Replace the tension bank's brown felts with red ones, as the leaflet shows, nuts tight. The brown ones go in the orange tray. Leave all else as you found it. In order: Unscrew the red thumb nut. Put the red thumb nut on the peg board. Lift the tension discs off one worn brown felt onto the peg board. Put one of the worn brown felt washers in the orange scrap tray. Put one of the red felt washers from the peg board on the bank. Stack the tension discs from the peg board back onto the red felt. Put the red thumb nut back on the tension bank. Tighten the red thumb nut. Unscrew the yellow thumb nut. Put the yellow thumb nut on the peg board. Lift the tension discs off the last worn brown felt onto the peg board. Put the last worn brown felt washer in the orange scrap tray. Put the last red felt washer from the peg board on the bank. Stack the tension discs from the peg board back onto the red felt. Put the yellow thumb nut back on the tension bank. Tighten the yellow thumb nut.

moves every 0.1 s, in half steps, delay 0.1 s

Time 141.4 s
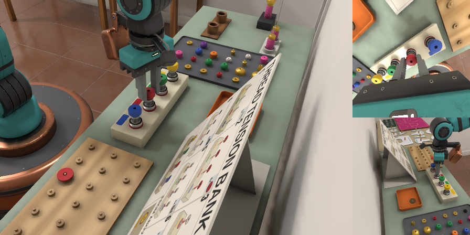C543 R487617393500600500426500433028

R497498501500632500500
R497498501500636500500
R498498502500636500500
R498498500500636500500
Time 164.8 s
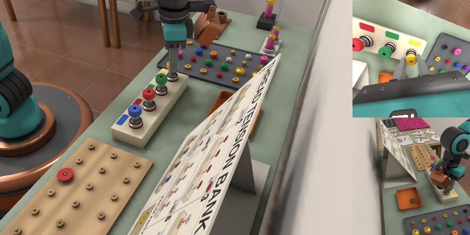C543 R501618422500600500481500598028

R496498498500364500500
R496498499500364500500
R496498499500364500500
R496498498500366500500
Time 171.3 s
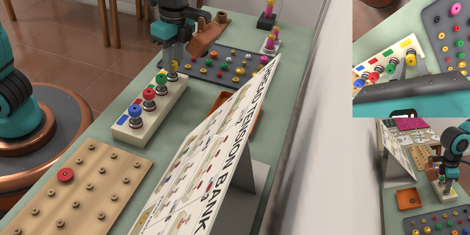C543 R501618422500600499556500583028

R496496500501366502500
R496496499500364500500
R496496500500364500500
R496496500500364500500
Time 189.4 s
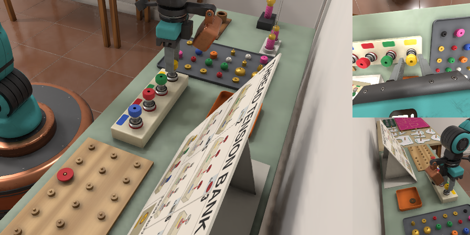C543 R501617422500600500538500592037

R498496501500634500500
R497496500500634500500
R497498500500634500500
R497498501500636500500
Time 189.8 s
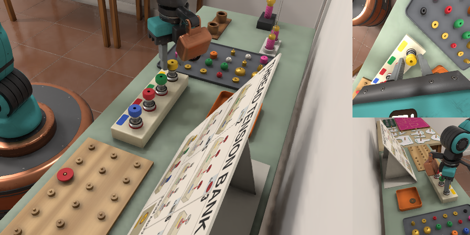C543 R501617422500600500593500538037

R498498501500636500500
R498496500500636500500
R498498498500634500500
R497498499500634500500
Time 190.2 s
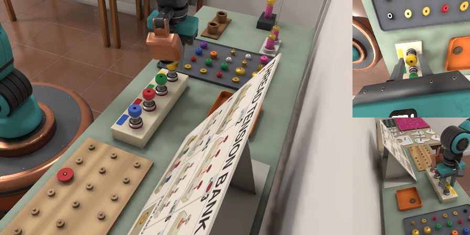C543 R501617422500600500587500451037

R497498499500610500500
R497496500500570500500
hold
hold
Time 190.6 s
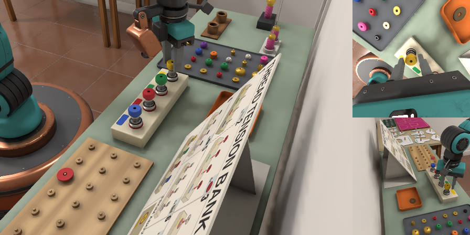C543 R501617422500600500554500416037

R497498501500500500485
hold
hold
hold
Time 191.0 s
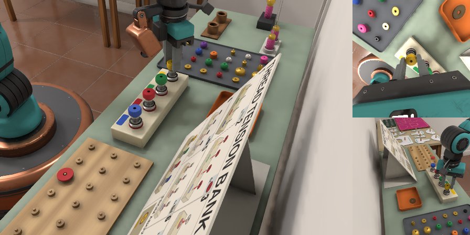C543 R501617422500600500553500415028

R497498501500476500500
R497498501500434500493
R497498501500392500500
R497498500500372500500
R497498500500366500500
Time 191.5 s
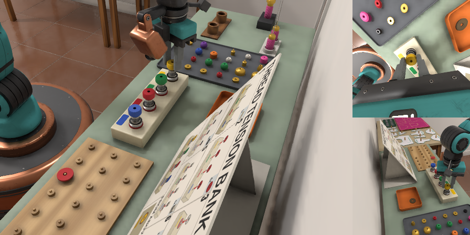C543 R501617422500600500581500442028

R498498501500366500500
R496498501500364500500
R496498501500364500500
R496498502500364500500
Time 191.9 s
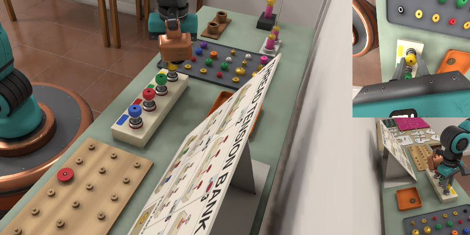C543 R501617422500600500600500507028

R496498501500366500500
R496498500500366500500
R496498502500364500500
R496498501500364500500
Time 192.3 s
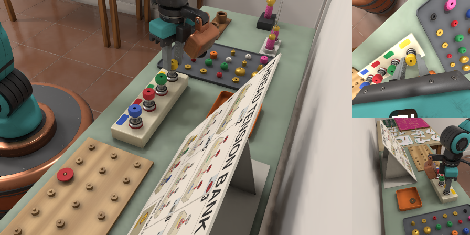C543 R501617422500600500557500582028

R496498500500364500500
R496498499500366500500
R496498500500366500500
R496498500500364500500
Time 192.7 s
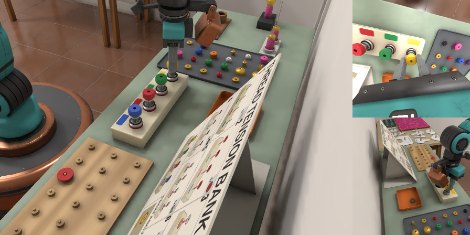C543 R501617422500600500490500600028

R496498499500364500500
R496498500500364500500
R496498499500366500500
R496498498500366500500
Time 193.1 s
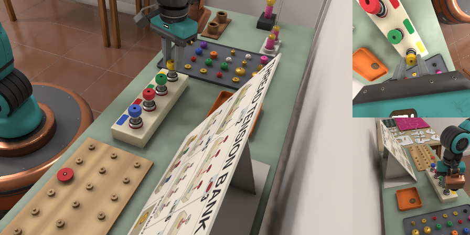C543 R501617422500600500416500555028

R495498498500366500500
R496498499500364500500
R496498498500364500500
R496498498500364500500
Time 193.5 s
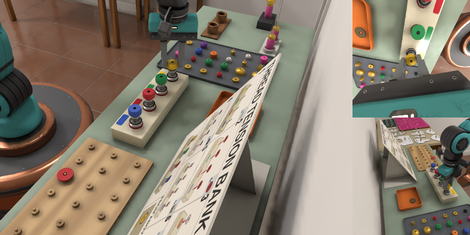C543 R501617422500600500402500479028

R496498499500366500500
R498498499498390499500
R498498499498432499500
hold
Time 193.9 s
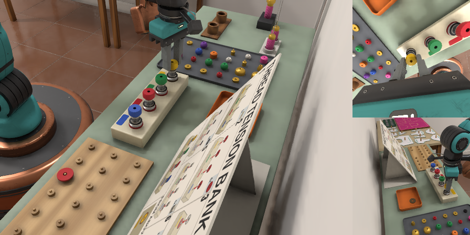C543 R501617422500600500442500419028

R497498499500492500500
hold
hold
hold
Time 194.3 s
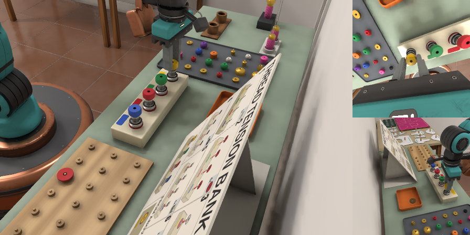C543 R501617422500600500448500415028

R497496499
R497492499
R497490499
hold
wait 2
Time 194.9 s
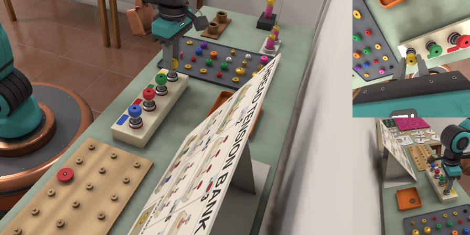C543 R501616422500600500448500415028

R497486499
R496474493500502500500
R485462476500506500500
R475460452500510500500
R457470421500516500500
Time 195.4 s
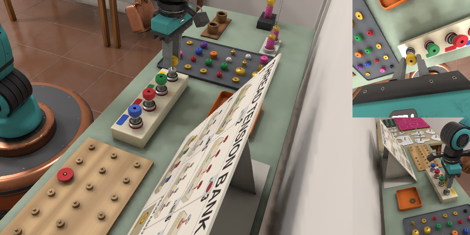C543 R500612420500600500446500416028

R446482395500522500500
R438492378500526500500
R435496371498526501500
R435496370497526500500
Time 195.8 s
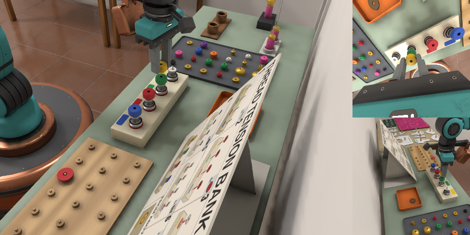C543 R493609406500600501438501422028

R433498370497526500500
R434498370497526500500
R435498370499526501500
R435504370499526501500
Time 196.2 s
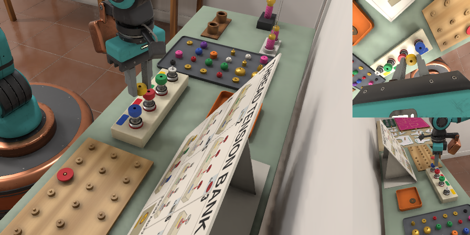C543 R482609384501600500426501432028

R435510370499528502500
R434516371499528502500
R436520374497526500500
R440526384497524501500
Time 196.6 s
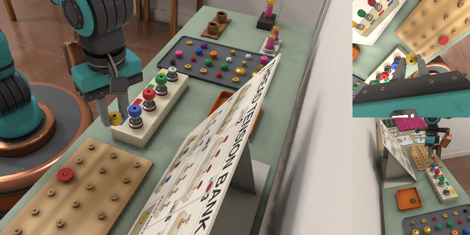C543 R471610362500600501417501445028

R448528400497520501500
R462532428499516502500
R477534454
R488528479
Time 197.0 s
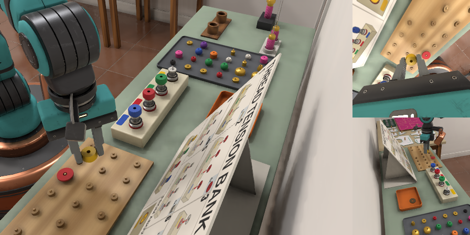C543 R462615344500600500410500456028

R495518493498502499500
R498506499
hold
hold
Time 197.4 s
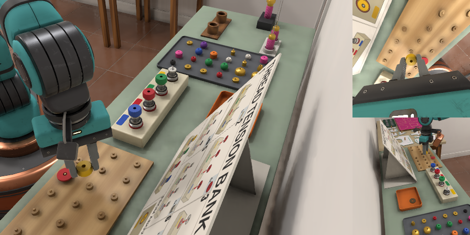C543 R461619341500600500409500458028

hold
hold
R501498503
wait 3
R498516504
R498534504
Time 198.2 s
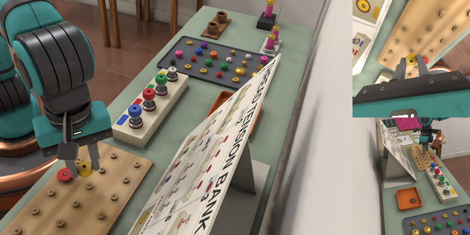C543 R461620341500600500409500458028

R498550504
R499550502
R499536502
R499522502500500500500
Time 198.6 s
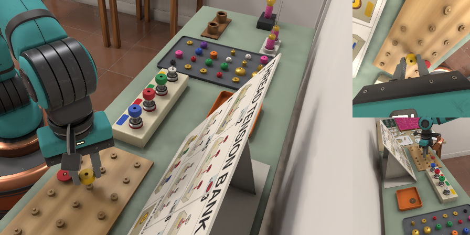C543 R461627341500600500409500458028

R499508502
hold
hold
hold
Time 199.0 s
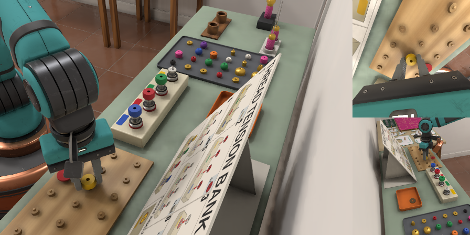C543 R461630341500600500409500458028

R500498500500500500515
R500498500500500500511
hold
hold
R499494502
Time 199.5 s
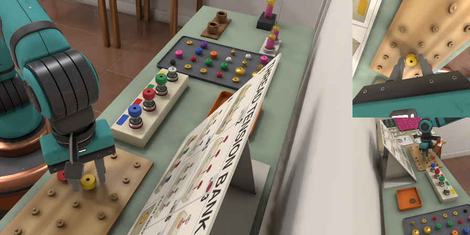C543 R461630341500600500409500458039

R499482502
R500468504
R506452516500496500500
R514442531500494500500
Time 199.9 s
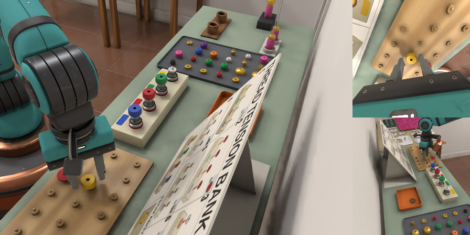C543 R461627341500600500409500458039

R526440557500488500500
R537444580500484500500
R546448599500480500500
R552450610500478500500
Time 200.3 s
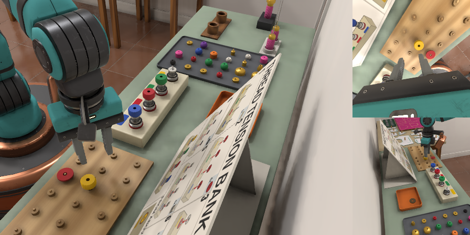C543 R467617353500600500413500450039

R554456614500476500500
R556464618500476500500
R557476620501476498500
R558484624501476498500
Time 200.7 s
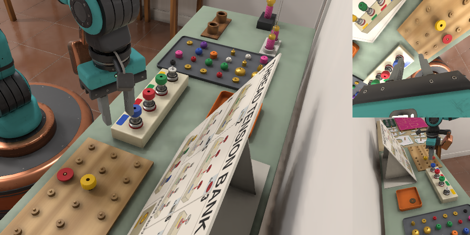C543 R476610372500600499421499439039

R558490624503474500500
R558492624503474500500
R557494622503474500500
R557494622501476499500
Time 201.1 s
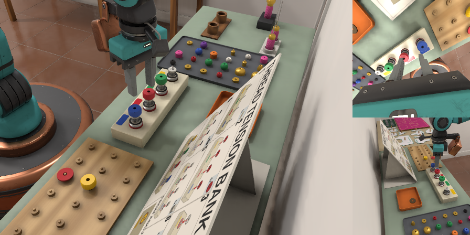C543 R485609391500600500430499429039

R558494624501476499500
R558494623501476499500
R552498610502476499500
R544504593502480499500
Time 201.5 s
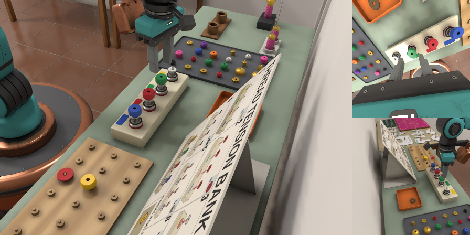C543 R495609411500600499440499420039

R531516564502486499500
R519524540
R507522519500496500500
R501514509
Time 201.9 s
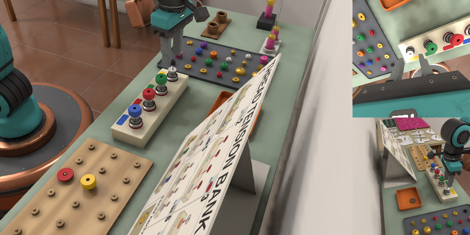C543 R501611422500600500447500415039

hold
R497502499
hold
hold
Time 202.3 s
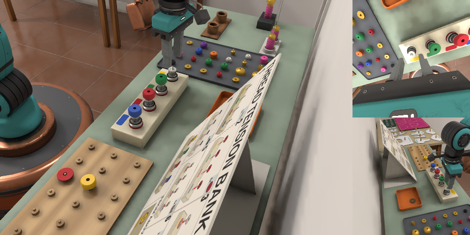C543 R501613423500600499448499415039

hold
hold
hold
R497496499
R496496498
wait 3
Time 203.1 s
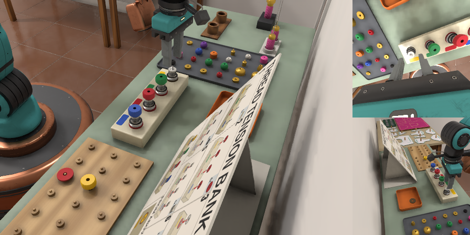C543 R501613422500600499447500415039

R497510499
R497524499
R496544500
R497554502
R498552501
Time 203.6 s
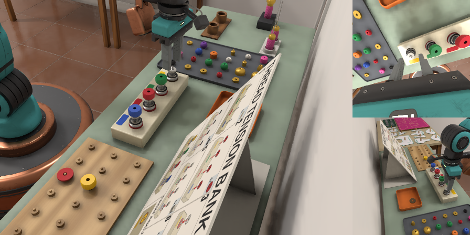C543 R501617422500600500447499415039

R498542501
R497524499
R497514499
R497504499
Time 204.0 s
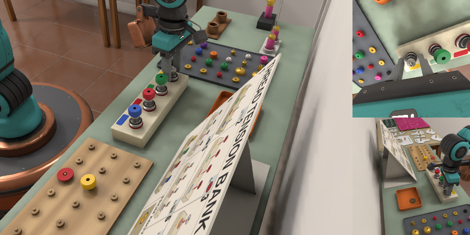C543 R501625422500600499447499415039

hold
hold
R497498499502500499483
hold
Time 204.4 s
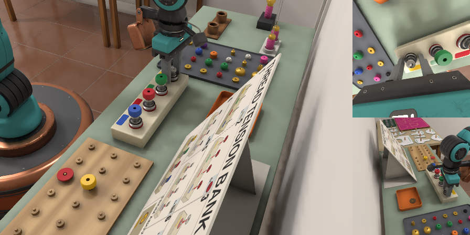C543 R501626422500600499447499415038

R497498499
hold
hold
R498498501500500500492
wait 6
R498486501
R498470501
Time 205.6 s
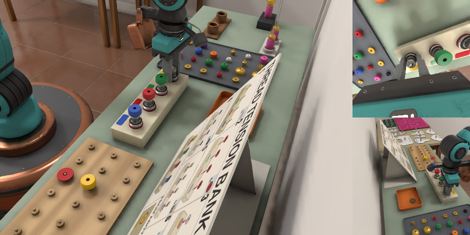C543 R501626422500600500447500415028

R498454501
R497444499
R497434499
R495426496
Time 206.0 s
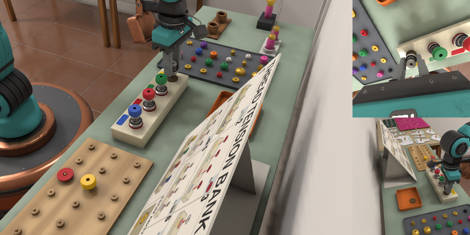C543 R501620422500600500447500415028

R488434484500504500500
R479448466500508500500
R467470436500514500500
R455486410500518500500
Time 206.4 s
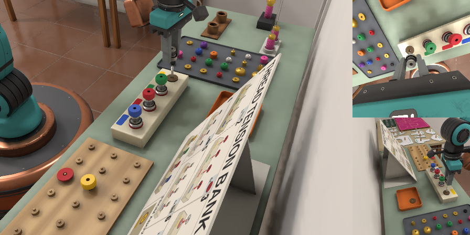C543 R499608419500600500445500416028

R444498391500522500500
R438502382498526501500
R437504377498526501500
R436504374497528500500
